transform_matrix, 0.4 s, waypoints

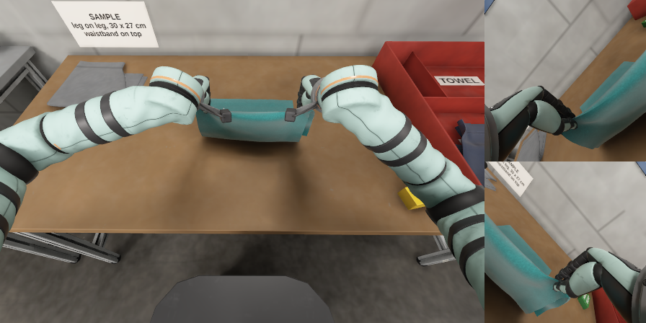R 540 -143 980, 26 0 -97, 97 2 26, 0, tips 13 28 105, 18 41 105, 3 41 105. L 547 89 974, 27 0 -96, -96 3 -27, 0, tips 13 -29 105, 18 -41 105, 4 -43 106. Base. Head 0 49. Camera 143 0 1342, 55 0 -84, 0 -100 0
right matrix: -0.018 0.965 0.261 0.540 1.000 0.018 0.004 -0.143 0.000 0.261 -0.965 0.980; gripper: 0.000; thumb: 0.013 0.028 0.105; index: 0.018 0.041 0.105; middle: 0.003 0.041 0.105
left matrix: -0.032 -0.962 0.270 0.547 -0.999 0.034 0.002 0.089 -0.011 -0.270 -0.963 0.974; gripper: 0.000; thumb: 0.013 -0.029 0.105; index: 0.018 -0.041 0.105; middle: 0.004 -0.043 0.106
base: 0.000 0.000 0.000
head: 0.001 0.848

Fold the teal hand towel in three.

right matrix: -0.019 0.981 0.191 0.507 1.000 0.019 0.000 -0.143 -0.003 0.191 -0.982 0.948; thumb: 0.019 0.070 0.080; index: 0.013 0.013 0.087; middle: 0.004 0.028 0.096
left matrix: -0.032 -0.979 0.200 0.515 -0.999 0.033 0.001 0.089 -0.008 -0.200 -0.980 0.943; thumb: 0.019 -0.072 0.079; index: 0.014 -0.014 0.088; middle: 0.004 -0.028 0.097
head: 0.003 0.847
